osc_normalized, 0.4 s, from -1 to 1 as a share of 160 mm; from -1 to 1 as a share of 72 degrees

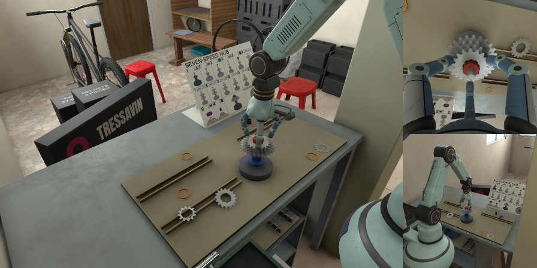R 432 1 972, 1 0 -100, 35 94 1, 69, tips 0 -43 147, 37 21 146, -36 21 147. Base. Camera -4 570 1490, 65 -50 -58, -63 -77 -4

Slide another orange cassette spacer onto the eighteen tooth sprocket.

[0.001, 0.000, 0.222, 0.000, 0.000, 0.000, 0.03, 0.000, 0.000, 0.000, 0.000, 0.000, 0.000, 0.000, 0.000, 0.000, 0.000, 0.000, 0.000]
